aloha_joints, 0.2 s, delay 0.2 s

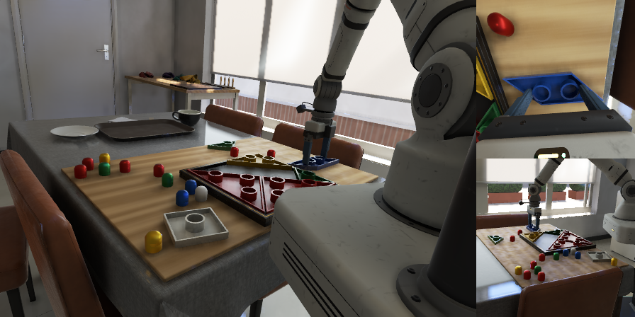R joints 17 47 99 0 33 -42, 591 -160 38, 0 0 -100, 42 -91 0, 95. Torso joints 484. Camera -200 398 321, 89 -33 -32, -32 -94 9
[0.293, 0.822, 1.736, -0.003, 0.584, -0.726, 0.86, 0.484]

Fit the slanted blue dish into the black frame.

[0.291, 0.808, 1.740, -0.003, 0.593, -0.724, 0.73, 0.484]
